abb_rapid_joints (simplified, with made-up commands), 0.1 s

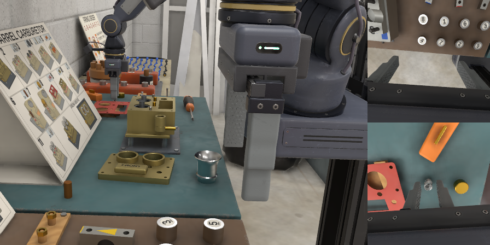R joints 20 51 -7 81 -20 42 -9, 513 -393 807, 0 0 -100, -1 -100 0, 28. L joints 39 14 -23 93 -5 57 -59, 261 587 989, 0 0 -100, 0 -100 0, 110. Torso joints 542. Base. Camera 331 936 1128, -4 -95 -30, -100 3 5
T_ROB_R: MoveAbsJ [19.6,50.7,-7.0,81.1,-19.8,42.0,-9.3], v10, fine, tool0;
T_ROB_R: g_MoveTo 28.4;
T_ROB_L: MoveAbsJ [39.0,14.0,-23.4,92.6,-4.8,56.9,-58.9], v10, fine, tool0;
T_ROB_L: g_MoveTo 110.0;
Set_torso [541.5];
Set_base [0.0,0.0,0.0];

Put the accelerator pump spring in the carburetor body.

T_ROB_R: MoveAbsJ [19.6,50.9,-7.0,81.1,-19.8,41.6,-9.2], v30, fine, tool0;
Set_base [0.0,0.2,0.0];
